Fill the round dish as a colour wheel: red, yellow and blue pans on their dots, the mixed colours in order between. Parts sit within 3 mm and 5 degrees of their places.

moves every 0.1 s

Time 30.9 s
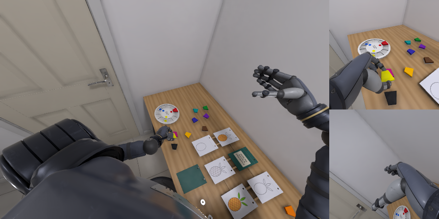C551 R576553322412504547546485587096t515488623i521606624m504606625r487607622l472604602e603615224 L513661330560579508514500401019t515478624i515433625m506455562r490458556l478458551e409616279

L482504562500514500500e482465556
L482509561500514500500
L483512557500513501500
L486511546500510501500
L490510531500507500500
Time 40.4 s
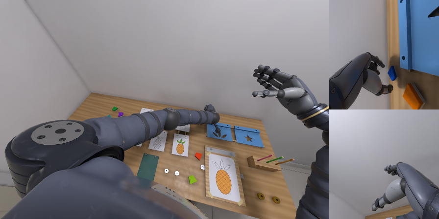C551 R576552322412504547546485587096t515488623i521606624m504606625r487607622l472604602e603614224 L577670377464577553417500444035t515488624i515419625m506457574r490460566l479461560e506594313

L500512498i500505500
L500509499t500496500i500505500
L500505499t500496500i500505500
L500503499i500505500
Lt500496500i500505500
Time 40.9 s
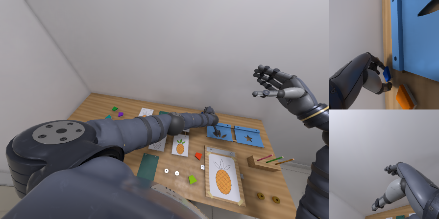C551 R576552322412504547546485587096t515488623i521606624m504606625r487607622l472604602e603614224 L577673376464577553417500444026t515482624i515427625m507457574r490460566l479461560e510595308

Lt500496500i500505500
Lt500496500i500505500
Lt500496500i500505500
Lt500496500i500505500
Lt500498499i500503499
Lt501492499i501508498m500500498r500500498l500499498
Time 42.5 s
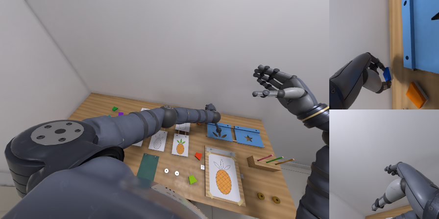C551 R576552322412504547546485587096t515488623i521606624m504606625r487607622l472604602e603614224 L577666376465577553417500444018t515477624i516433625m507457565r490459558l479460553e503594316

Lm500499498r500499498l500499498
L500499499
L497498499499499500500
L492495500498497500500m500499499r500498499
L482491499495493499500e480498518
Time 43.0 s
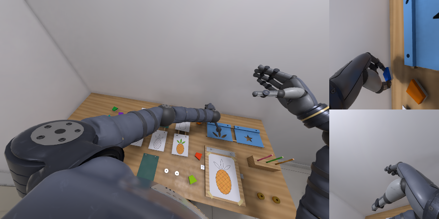C551 R576552322412504547546485587096t515488623i521606624m504606625r487607622l472604602e602614224 L574665376463578551419499442018t515477624i516433625m507455563r490458556l478459551e501594318

L471487498493489497500e469498524
L459485498491484497500e461499525
L452485497490481497500e459500522
L449486497490480497500e459501519
L448487497490480498500e460501515
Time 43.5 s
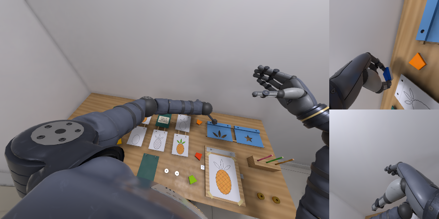C551 R576553322412504547546485588096t515488623i521606624m504606625r487607622l472604602e603615223 L551658373457587525440493421019t515477624i516433625m507455563r490457556l478459551e481594330

L446488497491479499500e460501512
L444489497491479499500e461500510
L442490497491478500500
L440491496492478501500
L439493495492478501500
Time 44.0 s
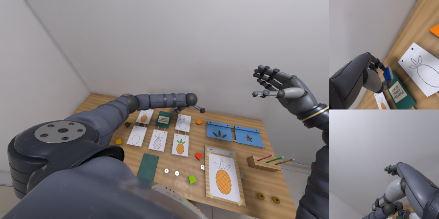C551 R576552322412504547546485588096t515488623i521606624m504606625r487607622l472604602e603614223 L521652370455589494474480406019t515477624i516433625m507455563r490457556l478459551e459595334

L438493495493477501500
L435494494493477502500e456496498
L434495493494477503500e455493497
L432497492494477503500
L431498490494477504500
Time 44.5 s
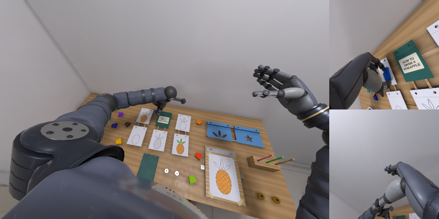C551 R576552322412504547546485588096t515488623i521606624m504606625r487607622l472604602e603614223 L486649365461586466515469406019t515477624i516433625m507455563r490457556l478459551e435592332

L430499488495477504500
L430499487495477505500
L429501486495477505500
L429502484496477505500
L429503482497477506500e459475482
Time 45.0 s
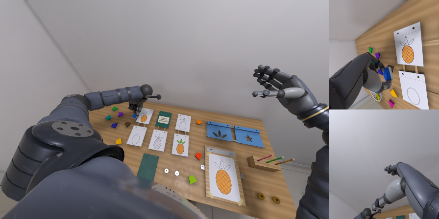C551 R576552322412504547546485588096t515488623i521606624m504606625r487607622l472604602e603614223 L449650356473579445554466424019t515477624i516433625m507455563r490457556l478459551e410585323

L429504481497477507500e463471483
L429505479497477507500
L430506478497477507500
L431506476498478507500
L431507475498478507500
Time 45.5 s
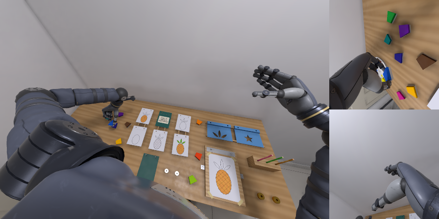C551 R576553322412504547546485588096t515488623i521606624m504606625r487607622l472604602e603615223 L412653343490574434585471455019t515477624i516433625m507455563r490457556l478459551e393569314

L432508473499477508500
L433509472499477508500
L434510471499478508500
L436511470500478509500
L438511469500478509500
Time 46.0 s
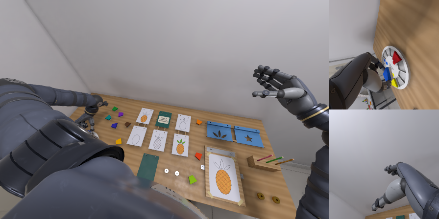C551 R576553322412504547546485588096t515488623i521606624m504606625r487607622l472604602e603615223 L377658327508573432599485496019t515477624i516433625m507455563r490457556l478459551e387557309

L440511468500478509500
L444513468501479509500
L449515469501481508500
L461514476501485507500
L474511483501489505500
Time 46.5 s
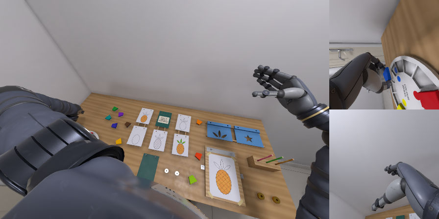C551 R576553322412504547546485588096t515488623i521606624m504606625r487607622l472604602e603615223 L352666313521576438595498530019t515477624i516433625m507455563r490457556l478459551e387562307

L487507491
L495504497500498501500
hold
L501500500
hold
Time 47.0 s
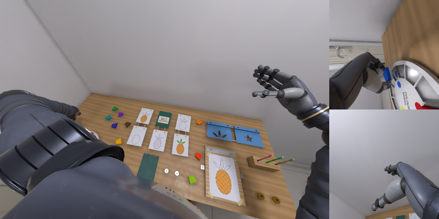C551 R576553322412504547546485587096t515488623i521606624m504606625r487607622l472604602e603615223 L349667311522576439594500533019t515477624i516433625m507455563r490457556l478459551e387565307

hold
L501502500
L501505500
L501507500
L500507500500500501500
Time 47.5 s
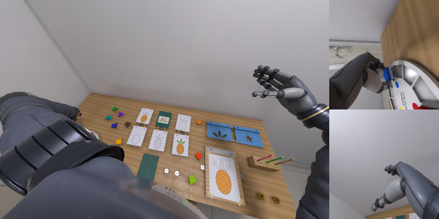C551 R576553322412504547546485588096t515488623i521606624m504606625r487607622l472604602e603615223 L350669311521576439594500533019t515477624i516433625m507455563r490457556l478459551e387567306

L500507500
L500506500
L500504500
L500503500
L500502500
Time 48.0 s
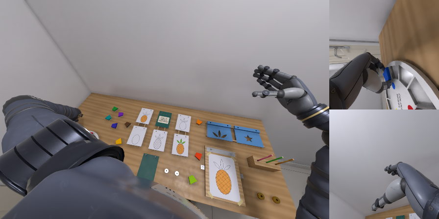C551 R576553322412504547546485587096t515488623i521606624m504606625r487607622l472604602e603615223 L350672311521576439594501533019t515477624i516433625m507455563r490457556l478459551e388570306

L500501500
hold
hold
Lt502489498i501510498
Lt500496499i500503499
Lt500501500i500499500
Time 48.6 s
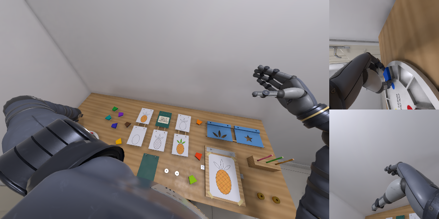C551 R576553322412504547546485587096t515488623i521606624m504606625r487607622l472604602e603615223 L350672311521576439594501533020t515478624i515432625m507455563r490457556l478459551e388571306

L500499500t499502500i500498500
L500496500t500503500i500497500
L500492500t500504500i500496500
L501488500500501500500t500511500i500488500m500501505r500502504l500500503
L502485501500502500500t500509500i500488500m500501506l500501503
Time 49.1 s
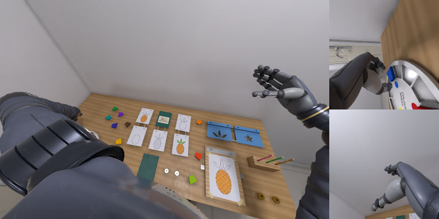C551 R576553322412504547546485587096t515488623i521606624m504606625r487607622l472604602e603615223 L350668311520576439595501532032t515486624i515423625m507456565r490458558l478459552e387567306

L506484508500507500500m500500506r500502507l501502506
L512486517500514500500m500500506r500500504l500501503
L521489529500524499500m500501505r500500503
L528491538499532499500r500500502l500500502
L532492543500537500500m500500502
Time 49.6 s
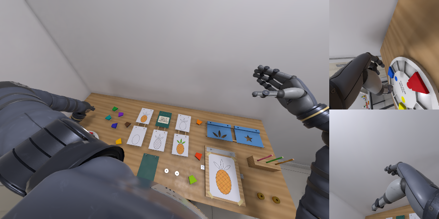C551 R576553322412504547546485587096t515488623i521606624m504606625r487607622l472604602e603615223 L359662325495576435600500492038t515490624i515417625m507457573r490459563l478460557e387558308

L532493544500538500500r500500502
L532494544500538500500r500500502l500500502
L532495542500538500500
L532497542500539500500r500501501l501500501
L531500541500539500500
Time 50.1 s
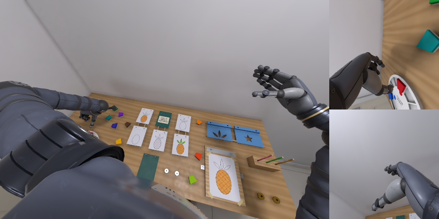C551 R576553322412504547546485587096t515488623i521606624m504606625r487607622l472604602e603615223 L374659349453576454570500428038t515490624i515417625m507456574r490460566l479460559e387559309

L531502541500539500500
L530503540500539500500
L529505540500539500500
L528507540500539500500
L527510540500539500500
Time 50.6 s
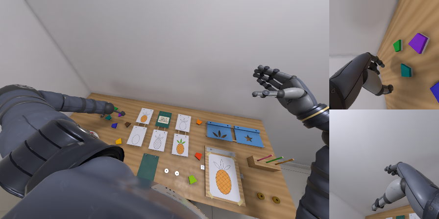C551 R576553322412504547546485587096t515488623i521606624m504606625r487607622l472604602e603615223 L389661373434575496505500400038t515490624i515417625m507456574r490460566l479460559e388562309

L526512539500538499500
L523514535500535499500
L518515529500529500500
L511512518500520500500
L505509509500511500500
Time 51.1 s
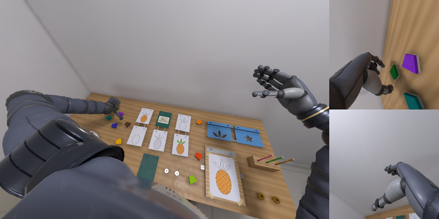C551 R576553322412504547546485588096t515488623i521606624m504606625r487607622l472604602e603615223 L400667389441575529456499410038t515490624i515417625m507456574r490460566l479460559e390568310

hold
hold
L500500500
hold
L500501500500500499500t500496500i500505500
L499507500t500495500e503503503
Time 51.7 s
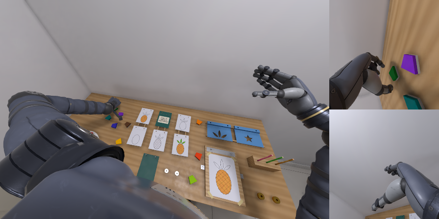C551 R576553322412504547546485587096t515488623i521606624m504606625r487607622l472604602e603615223 L400668390442576530454500411036t515488624i515419625m507456574r490460566l479460559e390569310

L499512500i500505500
L499512500t500496500i500505500
L499510499t500496500i500505500
L500506500i500505500
L500503500t500496500i500504500
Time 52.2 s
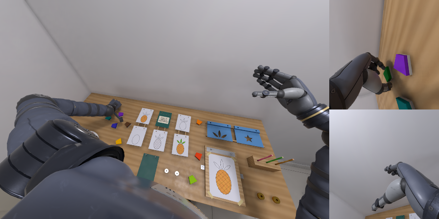C551 R576553322412504547546485587096t515488623i521606624m504606625r487607622l472604602e603615223 L400674390442576530454500411026t515482624i515427625m507456574r490460566l479460559e392573310

Lt500496500i500504500
Lt500496500i500504500
Lt500496500i500504500
Lt500496500i500504500
Lt500499500i500501500
Lt500494499i500506499m500500499r500500499
Lt500489498i501511497m500500497r500500497l500500497
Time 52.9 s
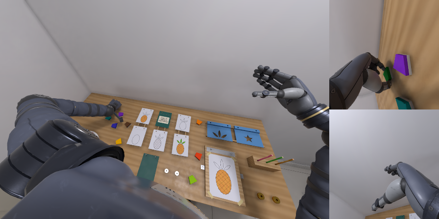C551 R576553322412504547546485588096t515488623i521606624m504606625r487607622l472604602e603615223 L399674390442576530454500411019t515478624i515431626m507456573r490460565l479460559e392574310

L500499500t501486497i502514496
L500497500m500500497r500500497
L500494500t501485497i502514497m500500497r500500497l501500498
L500490500m500500497r500500497l501499498
L500486500m500500497r500500497l500499498
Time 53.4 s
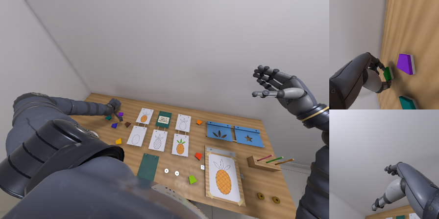C551 R576553322412504547546485588096t515488623i521606624m504606625r487607622l472604602e603615223 L399671390442576530454500411018t515477624i516432625m507456568r491460561l479460555e391571310

L500485500m500500497r500500497l500500498
L500486500m500500497l500500498
L500492500
L500497500500500499500m500500497r499499498l500499498
hold
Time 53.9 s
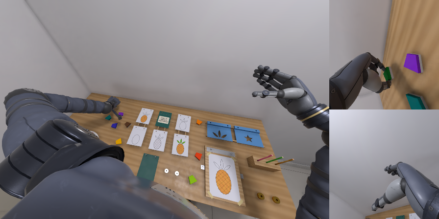C551 R576553322412504547546485587096t515488623i521606624m504606625r487607622l472604602e603615223 L399666390443576530454500411018t515477624i516432626m507456564r490460557l479459552e390567310

hold
L500499498500497500500m500499499r500498499l500499499
L499497495500494500500
L496494488500486500500
L492492481500477500500
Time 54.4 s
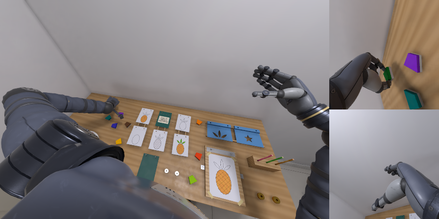C551 R576553322412504547546485588096t515488623i521606624m504606625r487607622l472604602e603615223 L398665386439576521468500405018t515477624i516432626m507455563r490458556l478458551e389566310

L490491475500469500500
L488491471500464501500
L487493469500462501500
L486494469500462501500
L486495469500462500500
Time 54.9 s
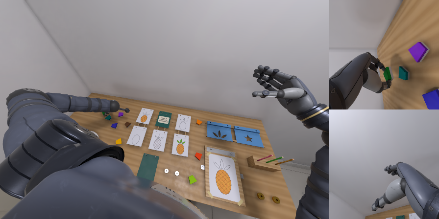C551 R576553322412504547546485587096t515488623i521606624m504606625r487607622l472604602e603615223 L391661369439576479533501406018t515477624i516432626m507455563r490458556l478458551e390567311

L484495469499462500500
L484496469499462501500
L484497469500462501500
L483498468500462500500
L482498468500462500500
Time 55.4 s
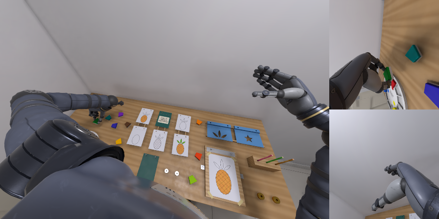C551 R576553322412504547546485588096t515488623i521606624m504606625r487607622l472604602e602615223 L384659350466576444586501449018t515477624i516432626m507455563r490458556l478458551e391569311

L481499467500462500500t502485497r500499500
L481500466499462500500
L481500466499462501500
L481501465500462501500
L481502465500463500500
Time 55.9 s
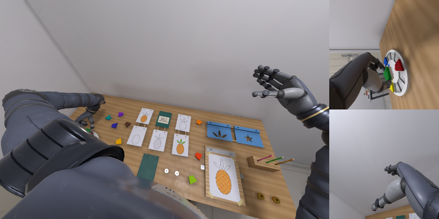C551 R576553322412504547546485588096t515488623i521606624m504606625r487607622l472604602e603615223 L376659331510576436599501517018t516477625i516432626m507455563r490457556l478458551e389567309

L481503464500463500500
L482504463499462500500
L483505463500462500500
L483506462500463500500
L483506462500463500500
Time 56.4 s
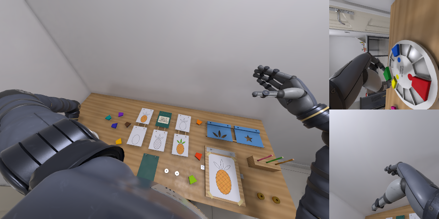C551 R576553322412504547546485588096t515488623i521606624m504606625r487607622l472604602e603615223 L368662312549576457565502576018t516477625i516432626m507455563r490457556l478458551e387564306

L485508462500464499500
L486509464500466499500e497517488
L489509472500473500500
L493508482500481500500
L497506489500490500500
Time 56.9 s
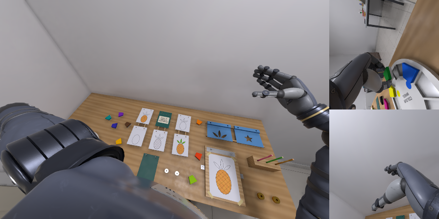C551 R576553322412504547546485588096t515488623i521606624m504606625r487607622l472604602e603615223 L362667298564576486520501598018t516477625i516432626m507455563r490457556l478458551e385572300

L500504496
hold
hold
hold
L500502501
L500505501500501499500
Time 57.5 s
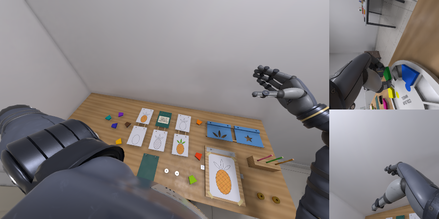C551 R576553322412504547546485587096t515488623i521606624m504606625r487607622l472604602e603615223 L362668298564576486520501598018t516477625i516432626m507455563r490457556l478458551e385575299

L501506500
L501507500
L500506500
L500506500
L500505500
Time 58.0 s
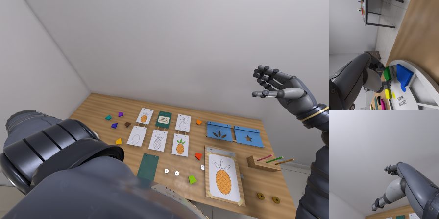C551 R576553322412504547546485588096t515488623i521606624m504606625r487607622l472604602e603615223 L363671298565575486521501598018t516477625i516432626m507455563r490457556l478458551e387581298

L500503500
hold
L500500500
L500500500
hold
Lt501489498i501511497
L500500500t500496499i500504499
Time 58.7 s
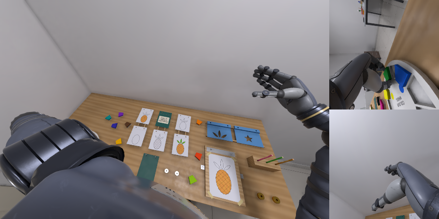C551 R576553322412504547546485587096t515488623i521606624m504606625r487607622l472604602e603615223 L363672298564575486521501598018t516477625i516432626m507455563r490457556l478458551e388582298

Lt500501500i500499500
Lt500502500i500498500
L500499500t500503500i500497500
L500496500t500504500i500496500
L500493500t500511500i500488500m500501505r500501502l500502504
